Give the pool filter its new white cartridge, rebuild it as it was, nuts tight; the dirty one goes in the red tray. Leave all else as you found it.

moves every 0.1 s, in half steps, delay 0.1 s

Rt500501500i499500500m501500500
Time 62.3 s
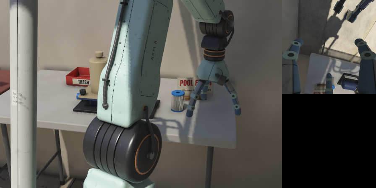C523 R552608487500600500410500544142t500418647i571541647m429541647e507502427

R500486500t500505500i496498500m504498500
R500464500t500506500i495497500m505497500
R500442500t500508501i495497502m505497502
R500426500t500519504i476486505m524486505
R500440500t500502499i497498499m503498499
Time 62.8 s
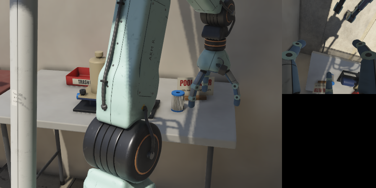C523 R552599487501600500410500544133t500427647i565538648m435538648e505501424

R500472500t500497498i502501497m498501497
Rt500494497i508504496m492504496
Rt500511502i485491501m515491501
Rt500501500i501500500m499500500
hold
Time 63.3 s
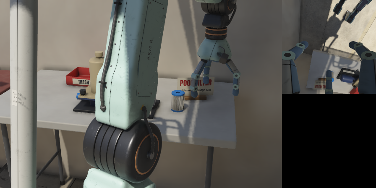C523 R552593487501600500410500544110t500434648i554531648m446531648e504500422

B501503500
B503506500
Ri501501499m499501499 B504510500
B505513500
B506515500
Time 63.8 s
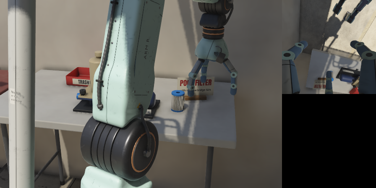C523 R549593490500600500410500544125t500429647i561535647m439535647e502500424

B507518500
B509521500
B510523500
B510526500
B511528500
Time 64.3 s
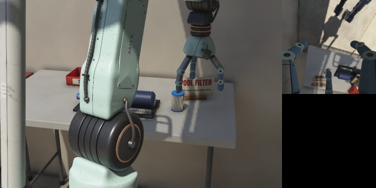C523 R542593497500600500410500544125t500429647i561535647m439535647e495500432

B512530500
B513532500
B514534500
B515535500
B515537500
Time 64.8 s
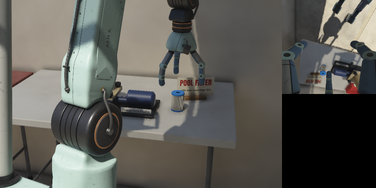C523 R529593512500600500410500544125t500429647i561535647m439535647e482500445

B515538500
B515538500
B516539500
B516540500
B516539500
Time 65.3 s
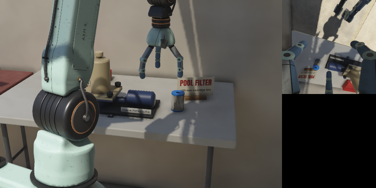C523 R514593529500600500410500544125t500429647i561535647m439535647e467500462

B516539500
B516539500
B516539500
R499500502 B515538500
B515537500
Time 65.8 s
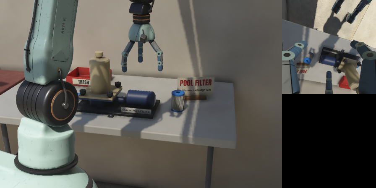C523 R498593546501600500410500544125t500429647i561535647m439535647e452500479

B515535500
B514533500
B513532500
B512530500
B511528500
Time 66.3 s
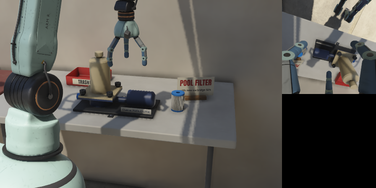C523 R485593561501600500410500544125t500429647i561535647m439535647e438500495

B510526500
B510524500
B509521500
B507518500
B506515500
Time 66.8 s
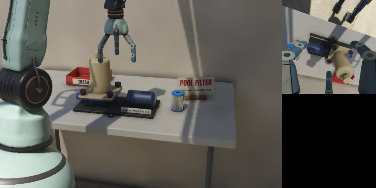C523 R476593572501600500410501544125t500429647i561535647m439535647e428500505

B505513500
B504510500
B503506500
B502503500
hold
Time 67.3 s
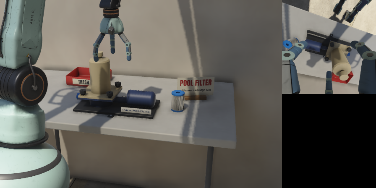C523 R472593576501600500410501544125t500429647i561535647m439535647e424500510

hold
hold
R500506500502502501500t500512500i490494500m510494500
R500514500502506501500
R500522500503510503500t500510500i490494500m510494500
R498528499506512502500t500505500i490494500m510494500
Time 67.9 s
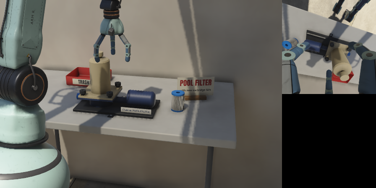C523 R472594576500600501411500546108t500438647i554531647m446531647e424500511

R498530499506514502500t500503500i490494500m510494500
R498530499505514504500t500504500i490494500m510494500
R498532499505514504500t500507500i490494500m510494500
R500532500506514505500t500509500i489494500m511494500
R498530499506512505500t500509500i491495500m509495500
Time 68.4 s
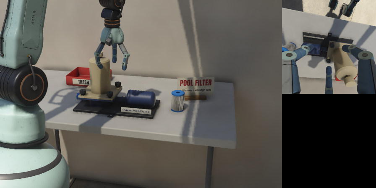C523 R471603576497600506417494556082t500446647i540523647m460523647e425500512

R498530499505512504500t500511500i495498500m505498500
R498530499505514504500t500512500i497499500m503499500
R498532499505514504500t500505499i493496498m507496498
R498530499505514504500t500515496i478487492m522487492
R498530499503514505500t500502500i501500500m499500500
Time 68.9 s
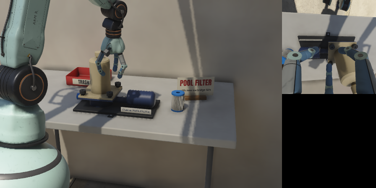C523 R471610576494599510425489565059t500461647i532519647m468519647e428501514

R500530500503512505500
R498532499505512507500
R500530497506512505500
R498530499505514504500
R498532499503514505500
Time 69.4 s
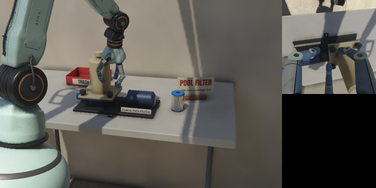C523 R470619576490598516435481573055t500464647i531517646m469517646e431503517

R500530500503512505500
R500530500503512505500
R498530499503512505500
R498524499503510505500
R498516499502508504500
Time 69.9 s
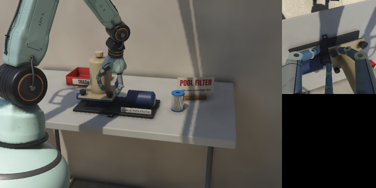C523 R470628576487597520445476580056t500464647i531518646m469518646e435505521

R500508500502504501500
hold
hold
hold
hold
R495516503
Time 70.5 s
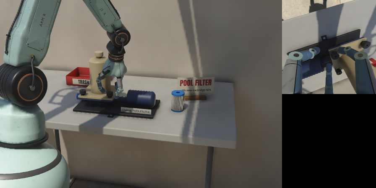C523 R470630576486597522448474582056t500464647i531518646m469518646e436506522

R492532506
R492534503
R493526499
R483514507
R476504519
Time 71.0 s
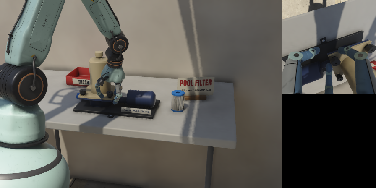C523 R468637576486597522448474582056t500464647i531518646m469518646e439508525

R470500519
R471500512
R470500501
R470500489m507502500
R476500479m510501499
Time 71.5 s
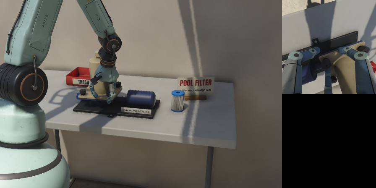C523 R461637580486597522449474582061t500464647i531518646m461519647e436508526

R484500473m511498499
R498498469m511495498
R509498471m509493498
R520500477m507492498
R527500484m502491499
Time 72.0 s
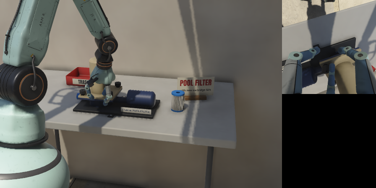C523 R459637573486597522448474581055t500464647i531518646m477525645e434506523

R532502496m497493501
R532502509m492494502
R525504520m488496503
R516504527m484500504
R502504531m482503504
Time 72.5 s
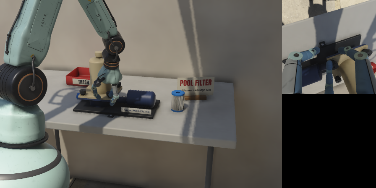C523 R466636574486596522448474581047t500464647i531518646m480510643e437507523

R491502529m485506503
R482500524m487506502
R474500514m492507502
R472500502m498506501
R474500490m502504500
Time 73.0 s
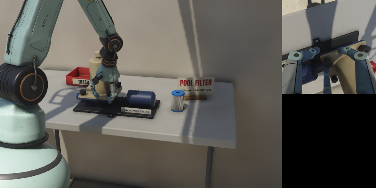C523 R463637580486597522449474582061t500464647i531518646m459514647e437508526

R479500482m506502500
R486498474m510500499
R497498470m515498499
R508498470m518494498
R519498472m518488497
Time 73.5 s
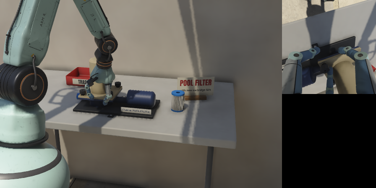C523 R458637576486597522448474581067t500464647i531518646m457529648e434506523

R528500480m516485497
R534500495m508483498
R533502508m500487500
R525502520m493491501
R516504527m488496503
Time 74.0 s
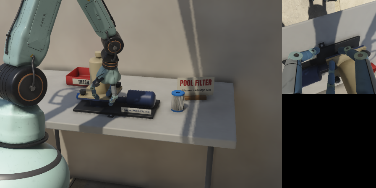C523 R465636573486596522448474581046t500464647i531518646m486516642e436507523

R505504531m484499505
R492504530m482505506
R480502525m483507505
R473502516m486511504
R470502503m492513503
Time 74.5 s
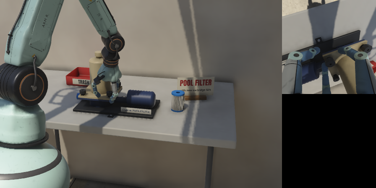C523 R464636579486597522449474582057t500464647i531518646m463506646e437508525

R471500491m500511501
R477500480m505508500
R486500474m511504500
R497500470m515499499
R508498470m519495498
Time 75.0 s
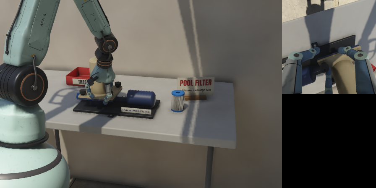C523 R459637577486597522448474582068t500464647i531518646m452526648e434506524

R518498473m520488497
R527498478m520481497
R532498491m515475497
R534498506m504479498
R525502520m497486500
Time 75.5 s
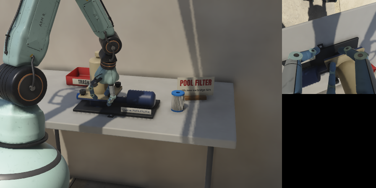C523 R463636572486596522447474581050t500464647i531518646m483520643e435506522

R516504527m492493502
R503504530m488499504
R492502527m489505504
R480500523m488509504
R476500519m489515505
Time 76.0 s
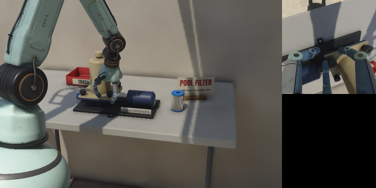C523 R465636578486597522449474582049t500464647i531518646m475501642e437508525

R474502520m491521505
R476502521m497523504
R484502512m503515501
Rm504503500
Rm505497499
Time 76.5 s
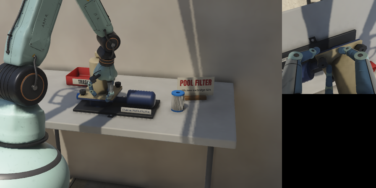C523 R460636582486597522448474582061t500464647i531518646m463523647e436508527

hold
Rm503497499
hold
R500500497m501499500
R493500483
R488498468
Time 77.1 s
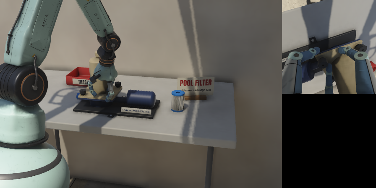C523 R460636582486597522448474582057t500464647i531518646m468519646e436508526

R491498465
R495500469
R505500470m503494499
R515500473m504492499
R524500481m503489499
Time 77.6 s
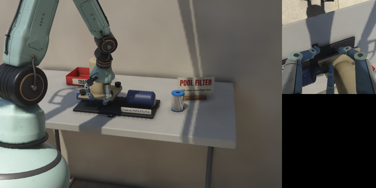C523 R458636574486597522448474581060t500464647i531518646m469528647e434506522

R532502491m499489500
R533502505m494491501
R528504517m490494502
R520504526m487496503
R509504529m487501503
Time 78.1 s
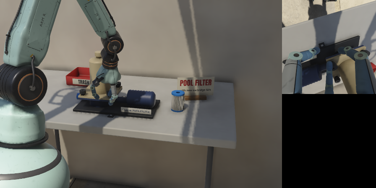C523 R465636573486596523448474581049t500464647i531518646m477512644e436507523

R498502530m490502502
R489500525m494504501
R480500517m497505501
R474500509m500504500
R472498499m503504500
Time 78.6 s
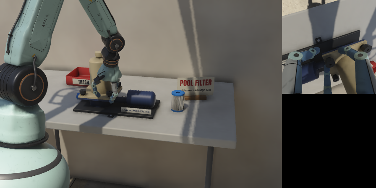C523 R464636579486597522448474582059t500464647i531518646m462514647e437508526

R474498488m506502499
R482500479m507499499
R488500471m511497498
R499498470m513494498
R511498470m515489497
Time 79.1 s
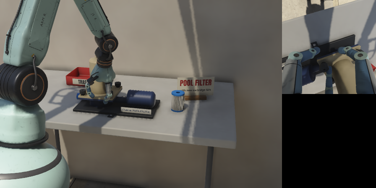C523 R458636577486597522448474581065t500464647i531518646m459526648e434506524

R523498477m511490498
R529500485m504488498
R531502498m498490500
R529502509m494493501
R523502520m491497502
